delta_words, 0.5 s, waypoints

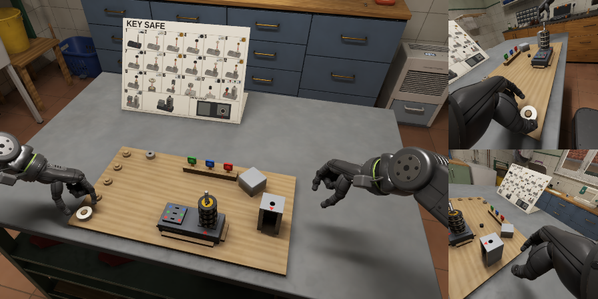R 194 496 391, -40 91 -7, -19 -1 98, 18, tips 12 18 104, 13 61 105, 5 37 62, -8 33 56, -18 33 50. L -341 587 433, 24 89 -39, -86 0 -52, 30, tips 13 -10 104, 13 -69 106, 5 -36 62, -9 -34 55, -18 -33 50. Base. Camera 638, 0 69 73, 100 1 0

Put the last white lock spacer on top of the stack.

R right 0 open 1t500500500i500499500m500500500r500500500l499500499 L left 2 down 29 away 1 tipaway 0 close 1i500500500m500500500r500500500l501500499 B500500500
